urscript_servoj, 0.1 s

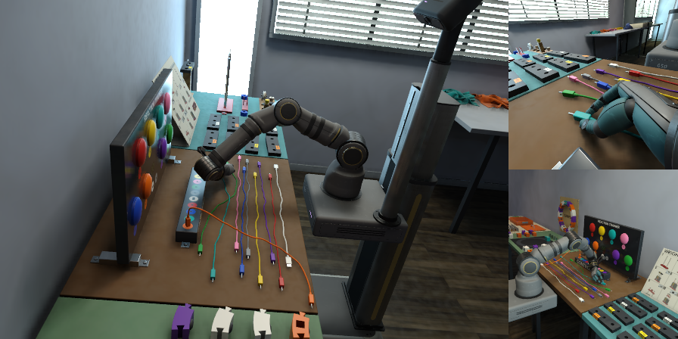R joints 8 61 31 77 -66 103 -145, 494 -78 10, 29 -71 -64, -93 -37 0, 3, tips 14 28 104, 14 49 105, 5 37 56. Torso joints 449. Base. Camera 473 1201 734, -7 -88 -48, -99 2 12
servoj([0.1394, 1.0624, 0.5332, 1.3378, -1.1509, 1.7975, -2.5384])
rq_move(247)
set_thumb([0.014, 0.028, 0.104])
set_index([0.014, 0.049, 0.105])
set_middle([0.005, 0.037, 0.056])
set_torso([0.449])
set_base([0.000, 0.000, 0.0000])

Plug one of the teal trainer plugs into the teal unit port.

servoj([0.1405, 0.9991, 0.5621, 1.3316, -1.1043, 1.8372, -2.5596])
rq_move(255)
set_thumb([0.013, 0.032, 0.103])
set_index([0.014, 0.044, 0.104])
set_base([0.000, 0.000, 0.0001])
